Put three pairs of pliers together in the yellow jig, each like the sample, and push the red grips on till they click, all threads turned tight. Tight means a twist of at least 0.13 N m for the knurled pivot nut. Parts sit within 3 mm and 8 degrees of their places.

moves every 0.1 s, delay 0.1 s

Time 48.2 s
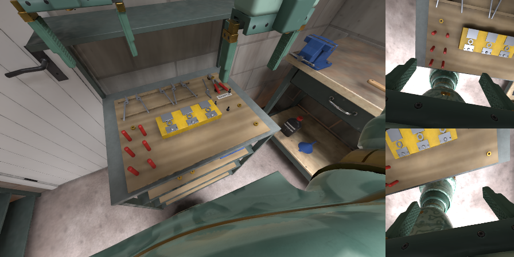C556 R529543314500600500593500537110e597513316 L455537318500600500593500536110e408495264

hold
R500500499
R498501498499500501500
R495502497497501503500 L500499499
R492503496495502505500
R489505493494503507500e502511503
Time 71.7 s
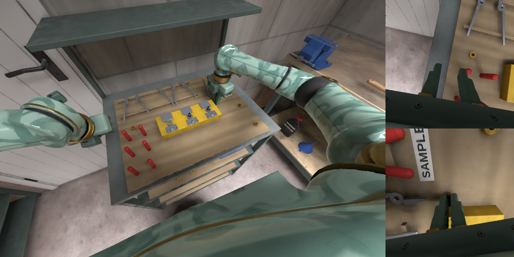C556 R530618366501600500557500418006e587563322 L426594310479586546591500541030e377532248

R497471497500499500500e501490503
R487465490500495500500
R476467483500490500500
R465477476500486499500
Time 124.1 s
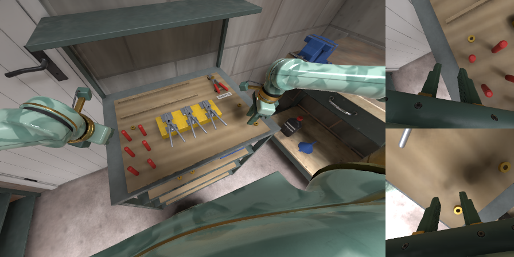C556 R562611335494600504513497599034e624541294 L426594309479586546593532482030e377530248

R522504502498491496500
R514503501499494497500
R507501501
R503500500
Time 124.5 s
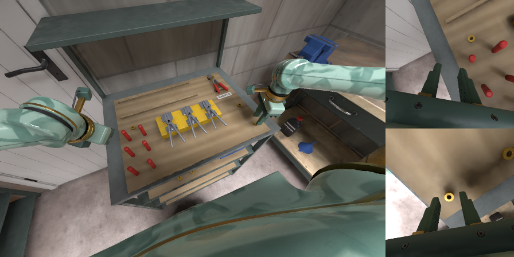C556 R570613336499600501500499600034e626540291 L426594309479586546593532482030e377530248

hold
hold
R501507498499500499500
R502514497
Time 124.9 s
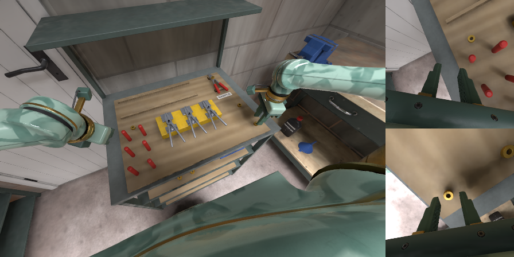C556 R571613336500600501501499600034e626540291 L426594309479586546593532482030e377530248

R502515498
R501512499
R500507500
hold
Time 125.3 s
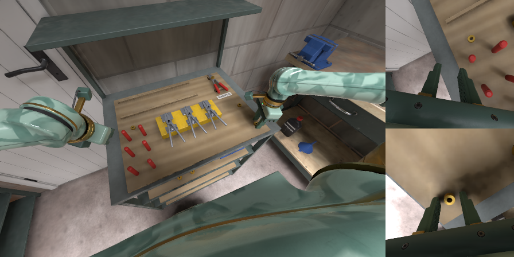C556 R571619335500600500500500600034e625542292 L426594309479586546593532482030e377530248

hold
R500499499500500500466
hold
hold
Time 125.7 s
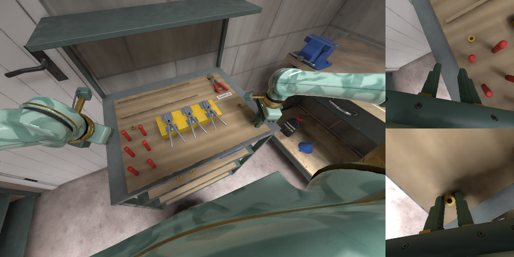C556 R571619335500600500500500600018e625542292 L426594309479586546593532482030e377530248

hold
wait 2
R496487501500497500500
R490476502500494500500
R479478505500489500500
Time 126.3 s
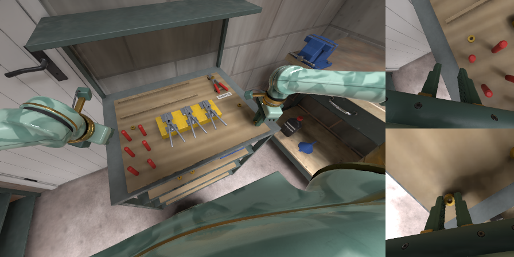C556 R570616336500600501498499600018e625541292 L426594309479586546593532482030e377530248

R470487507500484500500e485499524
R466492509500481499500e481500528
R466492510501481500500
R466492508500481500500
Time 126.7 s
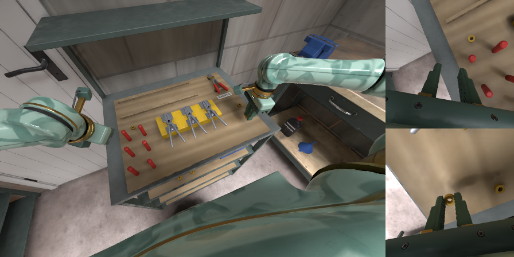C556 R558610339501600500474500597018e620541301 L426594309479586546593532482030e377530248

R466492508500480500500
R466492509500480500500
R466492510501481500500
R465492509501481500500
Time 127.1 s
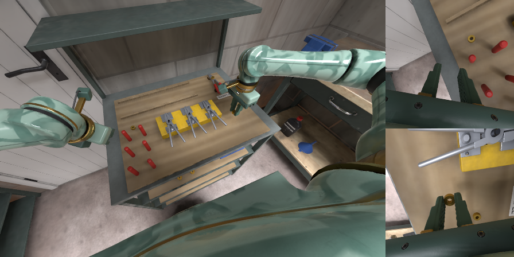C556 R543607343501600500448500585018e610542312 L426594309479586546593532482030e377530248

R465492509500481500500
R466492509500481500500
R467492509500481501500
R470494508501483501500
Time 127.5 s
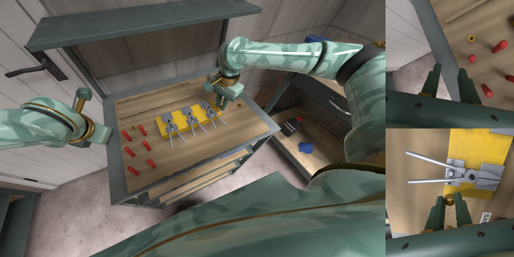C556 R528604347501600500426501568018e597543321 L426594309479586546593532482030e377530248

R474496507501486500500
R480500505501489500500
R487502503500493500500
R494502501500496501500
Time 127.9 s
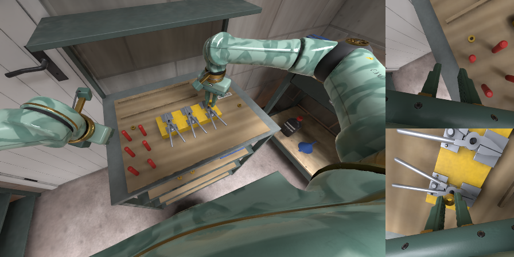C556 R518604350501600501414500552018e587543326 L426594309479586546593532482030e377530248

hold
hold
R502503499
R502507499499500499500
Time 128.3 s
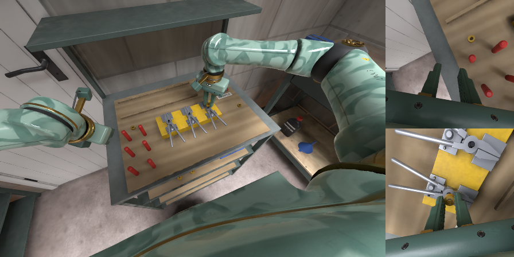C556 R517604350500600501413500550018e586544326 L426594309479586546593532482030e377530248

R502509500
R501508500
R500505499
hold
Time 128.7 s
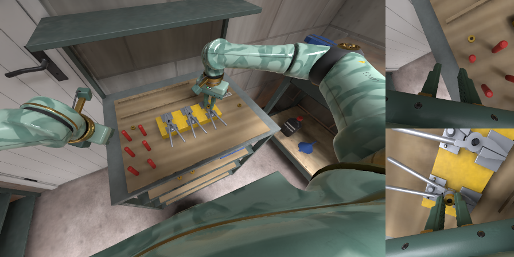C556 R518608350501600500413501550018e586546326 L426594309479586546593532482030e377530248

hold
hold
R501501500500522500500
R501501500500543500500
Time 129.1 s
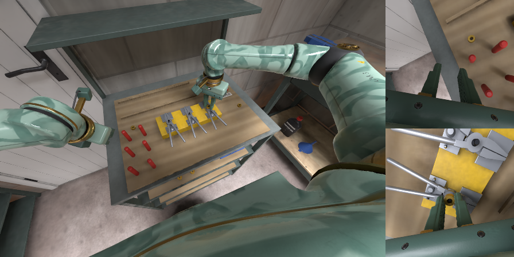C556 R518608350501600500415501552018e586546326 L426594309479586546593532482030e377530248

R501501500500551500500
R501501499500552500500e500488501
R501501499500553500500
R501501499499553500500
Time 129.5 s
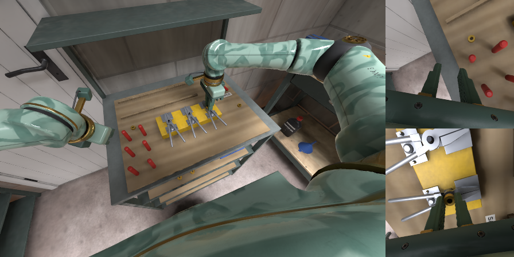C556 R518608350500600500473500596018e586542326 L426594309479586546593532482030e377530248

R501501499499552500500
R501501499500552500500
R501501499500552500500
R501501499499552500500
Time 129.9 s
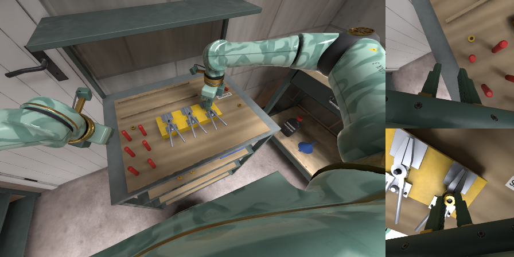C556 R518608350500600501547499588018e586539326 L426594309479586546593532482030e377530248

R501501499499552500500
R501501498500552499500
R501501498500552499500
R501501498499552500500
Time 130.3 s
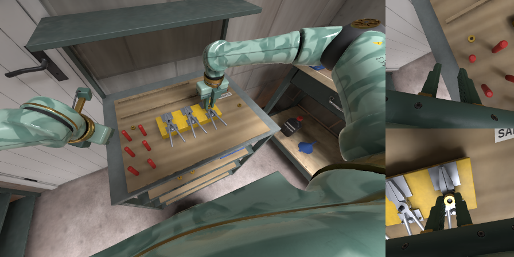C556 R518608350500600502595499532018e585535327 L426594309479586546593532482030e377530248

R501501498499552500500
R501501498499552500500
R501501498500552500500
R501501498500549500500
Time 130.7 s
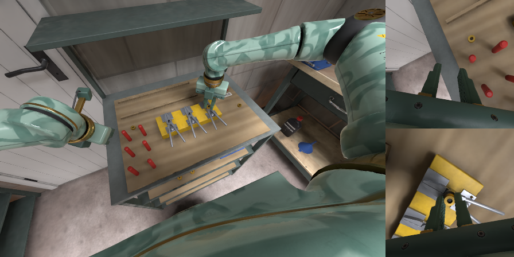C556 R518608350500600502591500458018e584532327 L426594309479586546593532482030e377530248

R501501498499531500500
R501501498499512499500
hold
hold
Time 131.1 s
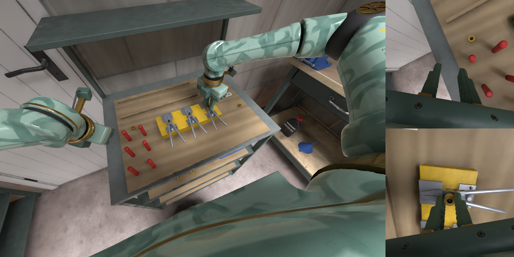C556 R518608350501600502569501428018e583529327 L426594309479586546593532482030e377530248

R501501498499500500511
hold
hold
hold
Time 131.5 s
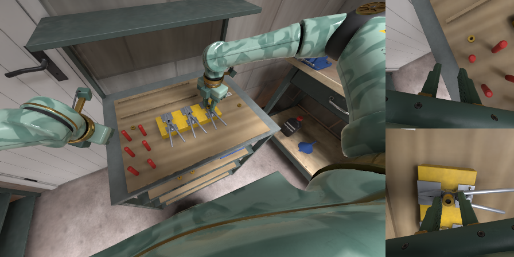C556 R518608349501600501569500428029e583530327 L426594309479586546593532482030e377530248

R500499500500496500500
R500499500500478500500
R500499500500458500500
R500499499500448499500
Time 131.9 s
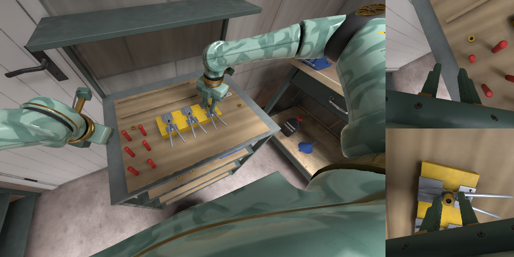C556 R518608349501600501583500444029e583530327 L426594309479586546593532482030e377530248

R500499499500447499500
R500500499500447499500e501506500
R501500500499447499500
R500499500499446499500
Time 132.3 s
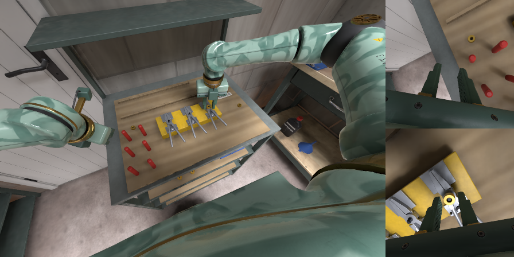C556 R518608349501600501598498519029e584534327 L426594309479586546593532482030e377530248

R500499500500446500500
R500500499500446500500
R501500499500447499500
R500499500500447499500
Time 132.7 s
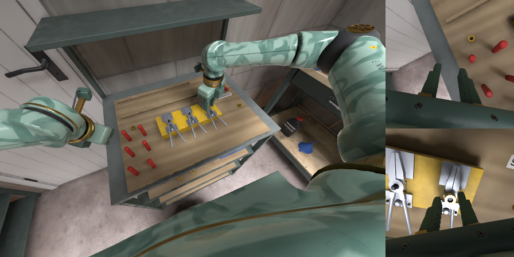C556 R518608349501600501556498583029e585538327 L426594309479586546593532482030e377530248

R500499500500446500500
R500499500499446500500
R500499499500447499500
R500499499500447499500
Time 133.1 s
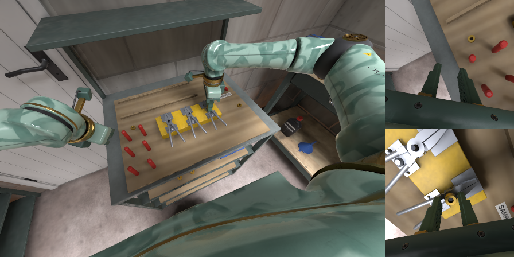C556 R518608349501600501481500598029e586541326 L426594309479586546593532482030e377530248

R500499500500446500500
R501500500500446500500e501505499
R501500500500447499500
R500499500500447499500
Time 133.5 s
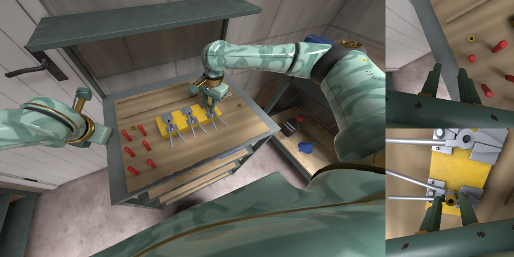C556 R518608349502600501417501556029e586545326 L426594309479586546593532482030e377530248

R500499499500447500500
R500499499500446500500
R500499499500446499500
R500500499499447499500
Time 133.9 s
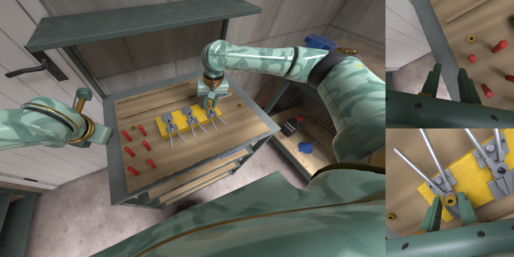C556 R518607349501600502402502481029e586548326 L426594309479586546593532482030e377530248

R500500500499451500500
R500499500500468500500
hold
R500500499500498500500
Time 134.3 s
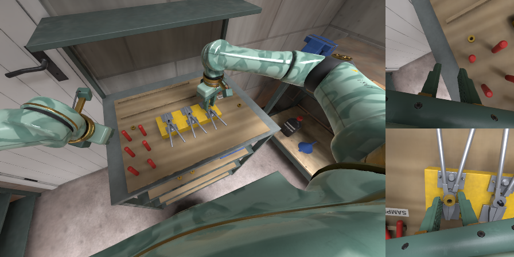C556 R518607349501600502428502431029e586551325 L426594309479586546593532482030e377530248

hold
hold
R500499501
R500500502499500501482
hold
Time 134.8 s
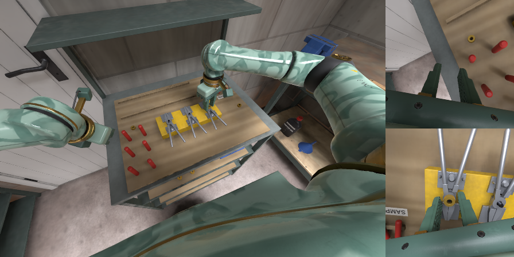C556 R518608350501600501428502431029e586551325 L426594309479586546593532482030e377530248

hold
hold
R500499499500504500500
R500500499500522500492
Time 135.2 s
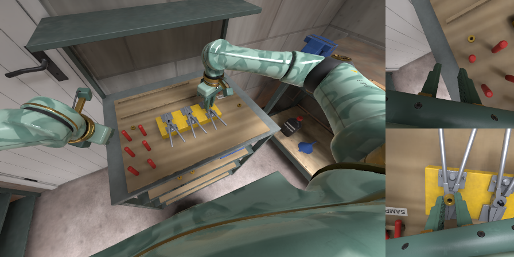C556 R518608350500600500428501430018e586552325 L426594309479586546593532482030e377530248

R500500499500542500500
R500500499500552500500
R500500499500553500500
R500500500500553500500
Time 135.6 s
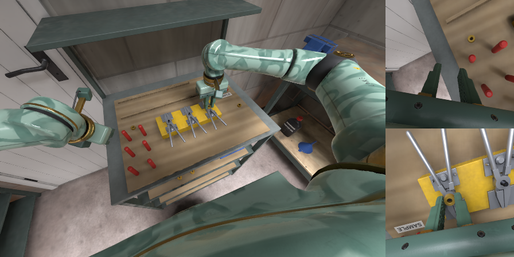C556 R518608350501600501403501474018e586549325 L426594309479586546593532482030e377530248

R500500500500553500500
R500500500500554500500
R500500500500554500500
R500500500500554500500
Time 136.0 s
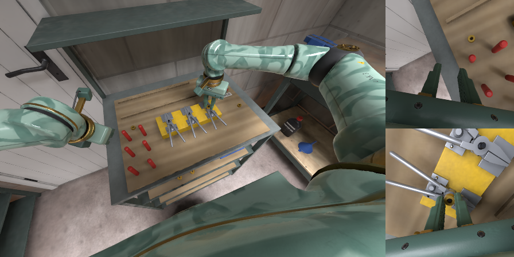C556 R518608350501600500413501550018e586546326 L426594309479586546593532482030e377530248

R500500500500553500500
R500500500500553500500
R500500500500554500500
R500500500500554499500
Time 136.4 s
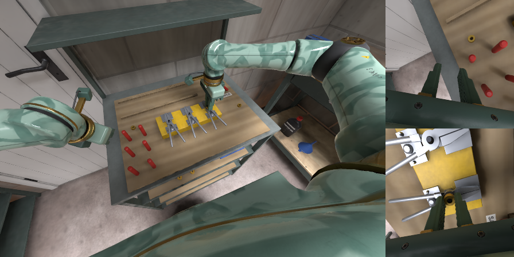C556 R518608350501600500474500596018e586543326 L426594309479586546593532482030e377530248

R500500500500553499500
R501500500500553500500e498488501
R501500500500554500500
R501500500500554500500
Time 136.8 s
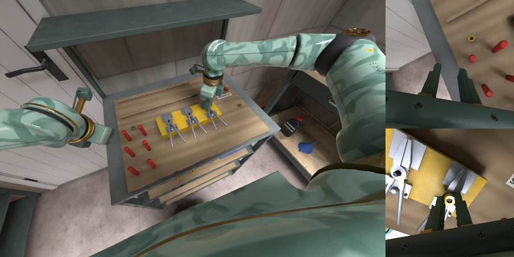C556 R518608350501600500549500587018e585538327 L426594309479586546593532482030e377530248

R500500500500554499500
R500500500500553499500
R501500500500553500500
R501500500501554500500
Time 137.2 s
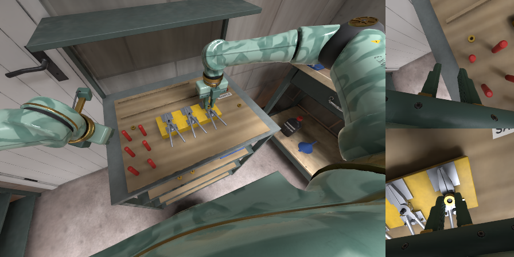C556 R518608350501600499596499526018e584534327 L426594309479586546593532482030e377530248

R501500500500554500500
R501500500500553500500
R501500499500550500500
R500500499500532499500
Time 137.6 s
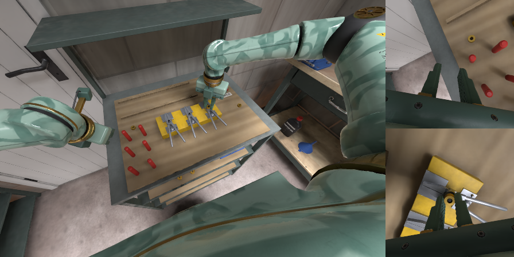C556 R518608350500600500587500450018e584531327 L426594309479586546593532482030e377530248

R500500499500512499500
hold
hold
R501500499500500500511
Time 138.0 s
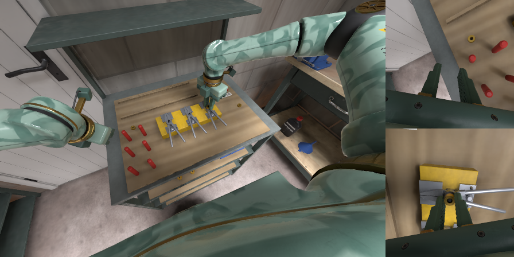C556 R518608350501600500569500428018e583529327 L426594309479586546593532482030e377530248

hold
hold
R500499500
R500499500500496500500
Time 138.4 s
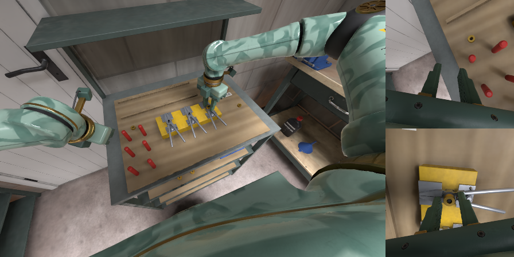C556 R518608350501600500569500428029e583529327 L426594309479586546593532482030e377530248

R500499500500478500500
R500500499500458500500
R500500499500448500500
R500499500500447500500
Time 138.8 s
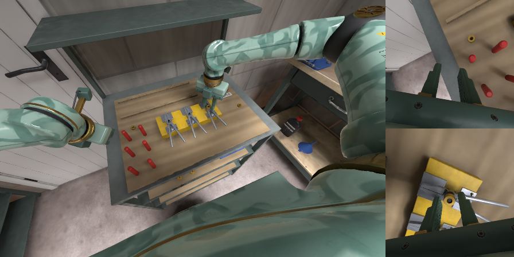C556 R518608350501600500592499461029e583531327 L426594309479586546593532482030e377530248

R500499500500447500500
R500500500500447500500
R501500499500446500500
R501500499500446500500e501506500
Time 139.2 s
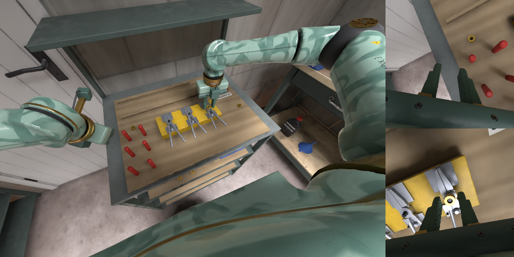C556 R518608350501600500593499537029e584535327 L426594309479586546593532482030e377530248

R500499500500446500500
R499499500500447500500
R500500499500447500500
R501500499500446500500
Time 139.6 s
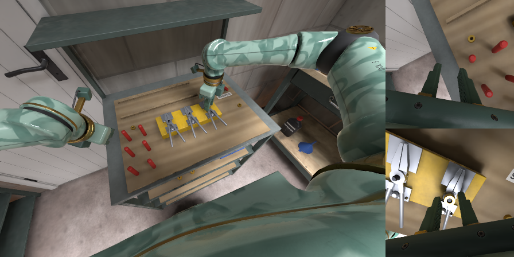C556 R518608350501600500539500592029e585538327 L426594309479586546593532482030e377530248

R500499500500446500500
R500499500500447500500
R500500499501447500500
R500500499501447500500
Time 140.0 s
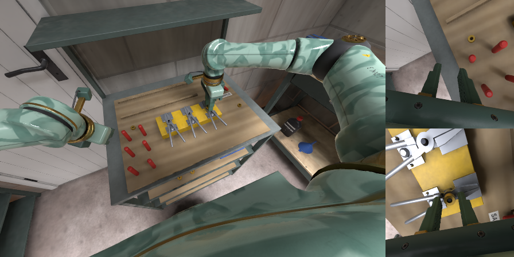C556 R518608350501600500462500593029e586542326 L426594309479586546593532482030e377530248

R500500500500446500500
R500500500500446500500
R500499500500447500500
R501499499500447500500e501505499
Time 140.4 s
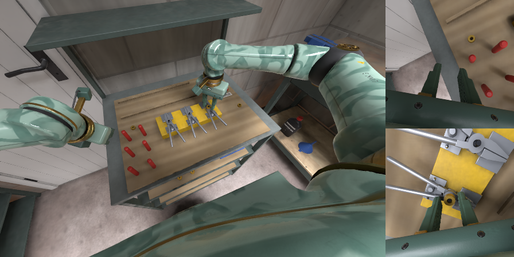C556 R518608350501600500408501539029e586546326 L426594309479586546593532482030e377530248

R500499499500446500500
R500500500500446500500
R500500500500447501500
R500500499500450501500
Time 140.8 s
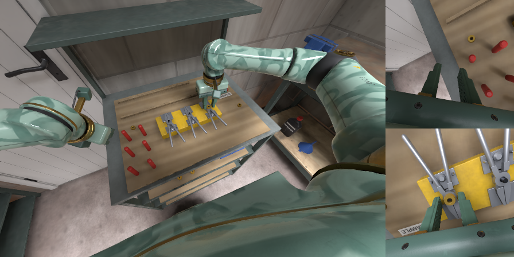C556 R518608350501600500407501462029e586549326 L426594309479586546593532482030e377530248

R500499499500468500500
R500499500
hold
R500500500501500500482
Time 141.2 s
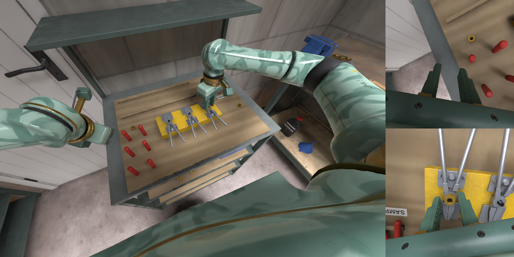C556 R518608350501600500428501430029e586551325 L426594309479586546593532482030e377530248

hold
R501500499500500500500
hold
R500500499500504500492
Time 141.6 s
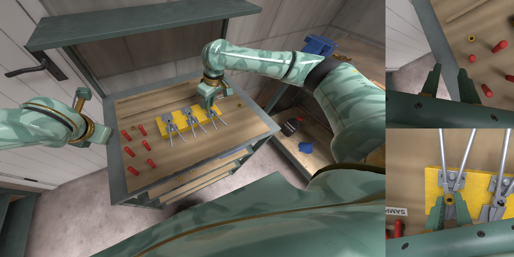C556 R518607350501600501428501430018e586551325 L426594309479586546593532482030e377530248

R500500499500522500500
R500500499500542500500
R500500499500552500500
R500501499500553500500
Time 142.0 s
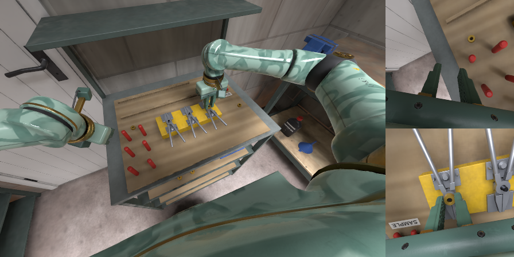C556 R518608350501600501406501465018e586550325 L426594309479586546593532482030e377530248

R500501499500553500500
R500501499500553500500
R500501500499554501500
R500501500500554501500
